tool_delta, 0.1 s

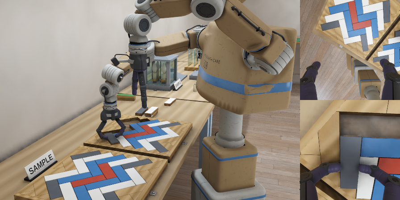R -180 605 1362, 0 100 0, 91 0 41, 32, tips 0 -25 130, 0 23 131. L -39 308 1027, 0 100 0, -25 0 97, 126, tips 0 75 146, 0 -74 147. Base. Camera 638, 0 30 96, 100 1 0

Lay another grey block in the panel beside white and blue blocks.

R499500504500500500485t500510495i500485493 L500500500500500500500 B500500500
